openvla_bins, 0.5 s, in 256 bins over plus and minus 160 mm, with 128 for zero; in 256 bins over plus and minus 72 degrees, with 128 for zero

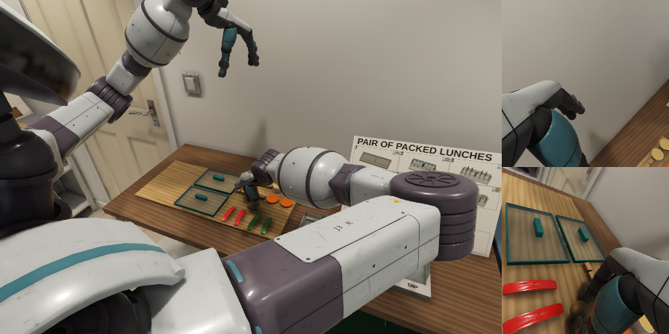R 4 128 1021, 6 82 57, -36 -51 78, 12, tips 21 35 153, 23 80 155, 9 54 85. L -37 -314 864, 6 82 57, -66 46 -59, 119, tips 22 14 152, 30 -130 154, 6 -130 154. Base. Camera 716, -6 -82 -57

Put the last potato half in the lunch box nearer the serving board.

192 145 96 130 151 144 0 128 128 128 128 128 128 128 128 128 128 128 128 128 128 128 255 128 128 128 128 128 128 128 128 128 128 128 128
